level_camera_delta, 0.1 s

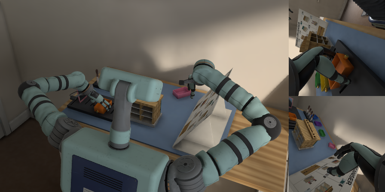R 214 718 1053, 0 100 9, -1 -9 100, 40, tips 13 13 105, 18 66 106, 3 66 105. L -214 972 1269, 14 94 31, -91 0 41, 74, tips 13 4 104, 18 -83 105, 3 -83 105. Base. Camera 1799, 1 58 82, 100 -2 0

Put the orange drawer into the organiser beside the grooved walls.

R500500500500500500501t500500500m500500500 L500500501500500500498t500497500i500502500m500502500 B500500500
